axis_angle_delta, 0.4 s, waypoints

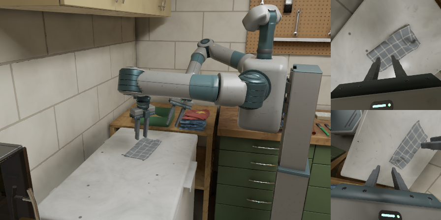R 527 -129 111, 33 12 -94, 79 50 34, 44. L 621 70 93, 11 -4 -99, -43 -91 -1, 41. Base. Camera -35 1243 665, 38 -87 -30, -91 -40 1

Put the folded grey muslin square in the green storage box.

right position: -0.6 0.1 0.7; rotation: -0.58 -0.03 0.81 8.6; gripper: 4.8
left position: 2.9 -2.7 -0.9; rotation: 0.02 0.21 0.98 17.8; gripper: 4.5
base: 0.0 0.0 0.0
